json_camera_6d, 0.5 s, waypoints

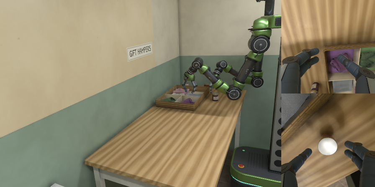R 678 -30 2029, 8 95 29, 89 -20 41, 77, tips 0 -48 145, 12 47 147, -12 47 147. L 391 -22 1780, 8 95 29, -76 -12 63, 43, tips 0 31 145, 12 -29 147, -12 -29 147. Base. Camera 1500, -8 -95 -29
{"right": {"position": [0.678, -0.030, 2.029], "rotation": [-0.454, -0.225, 0.862, 0.887, -0.202, 0.415], "gripper": 0.077, "thumb": [0.000, -0.048, 0.145], "index": [0.012, 0.047, 0.147], "middle": [-0.012, 0.047, 0.147]}, "left": {"position": [0.391, -0.022, 1.780], "rotation": [-0.641, 0.272, -0.718, -0.763, -0.125, 0.634], "gripper": 0.043, "thumb": [0.000, 0.031, 0.145], "index": [0.012, -0.029, 0.147], "middle": [-0.012, -0.029, 0.147]}, "base": [0.000, 0.000, 0.000]}

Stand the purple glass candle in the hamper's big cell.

{"right": {"position": [0.685, 0.007, 2.039], "rotation": [-0.445, -0.226, 0.867, 0.892, -0.202, 0.405], "gripper": 0.078, "thumb": [0.000, -0.047, 0.145], "index": [0.012, 0.047, 0.147], "middle": [-0.012, 0.047, 0.147]}, "left": {"position": [0.390, -0.022, 1.780], "rotation": [-0.641, 0.272, -0.718, -0.763, -0.125, 0.634], "gripper": 0.042, "thumb": [0.000, 0.031, 0.145], "index": [0.012, -0.029, 0.147], "middle": [-0.012, -0.029, 0.147]}, "base": [0.000, 0.000, 0.000]}
